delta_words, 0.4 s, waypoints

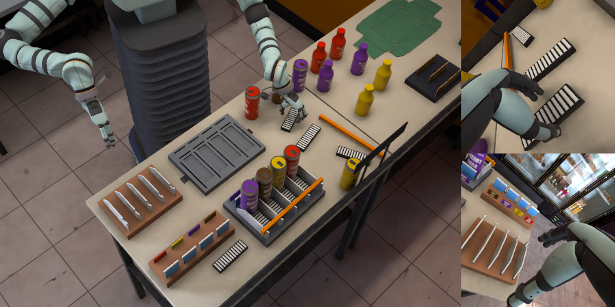R -365 1237 926, 0 100 0, 43 0 -90, 81, tips 13 -10 103, 18 89 104, 3 90 105. L 215 1474 1174, -9 99 5, -90 -10 43, 50, tips 13 -8 105, 20 -71 106, 5 -70 105. Base. Camera 1511, 0 82 57, 100 0 0

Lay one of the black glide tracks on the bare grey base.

R right 0 L down 21 tipaway 0 open 1t500500500i500500500m500500500
